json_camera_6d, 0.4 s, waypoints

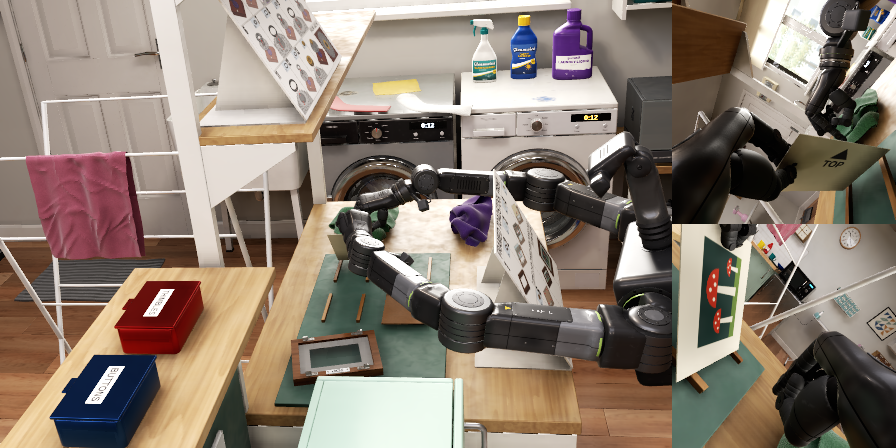R 62 23 2065, -39 81 44, -91 -26 -32, 0, tips 22 44 81, 17 48 125, 6 43 75, -10 40 66, -23 39 60. L 36 29 1890, -28 28 92, -11 94 -32, 0, tips 15 -41 123, 23 -52 125, 7 -52 125, -10 -42 56, -22 -42 51. Base. Camera 975, -9 -90 -43
{"right": {"position": [0.062, 0.023, 2.065], "rotation": [0.146, 0.530, -0.836, -0.911, -0.257, -0.322], "gripper": 0.000, "thumb": [0.022, 0.044, 0.081], "index": [0.017, 0.048, 0.125], "middle": [0.006, 0.043, 0.075], "ring": [-0.010, 0.040, 0.066], "little": [-0.023, 0.039, 0.060]}, "left": {"position": [0.036, 0.029, 1.890], "rotation": [0.953, 0.194, 0.234, -0.113, 0.941, -0.320], "gripper": 0.000, "thumb": [0.015, -0.041, 0.123], "index": [0.023, -0.052, 0.125], "middle": [0.007, -0.052, 0.125], "ring": [-0.010, -0.042, 0.056], "little": [-0.022, -0.042, 0.051]}, "base": [0.000, 0.000, 0.000]}

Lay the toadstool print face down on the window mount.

{"right": {"position": [0.064, 0.004, 2.080], "rotation": [0.146, 0.530, -0.835, -0.911, -0.256, -0.322], "gripper": 0.000, "thumb": [0.022, 0.044, 0.081], "index": [0.017, 0.048, 0.125], "middle": [0.006, 0.043, 0.075], "ring": [-0.010, 0.040, 0.066], "little": [-0.022, 0.038, 0.060]}, "left": {"position": [0.045, 0.008, 1.806], "rotation": [0.835, 0.545, 0.076, -0.438, 0.742, -0.507], "gripper": 0.000, "thumb": [0.016, -0.054, 0.118], "index": [0.021, -0.044, 0.122], "middle": [0.005, -0.045, 0.121], "ring": [-0.010, -0.042, 0.056], "little": [-0.021, -0.042, 0.051]}, "base": [0.000, 0.000, 0.000]}
